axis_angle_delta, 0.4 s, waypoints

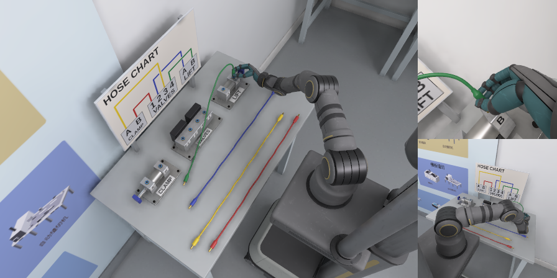R 615 -304 85, 80 58 -15, 58 -81 -3, 8, tips 14 28 104, 21 48 105, 6 48 105. Base. Camera 110 510 1152, 33 -38 -86, -82 -56 -7

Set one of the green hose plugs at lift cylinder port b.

position: 0.0 0.0 -0.4; rotation: -0.21 0.98 0.00 0.1; gripper: 0.0; thumb: 0.3 2.1 -0.8; index: -0.2 -1.0 -0.4; middle: -0.1 -1.0 -0.5
base: 0.0 0.0 0.0
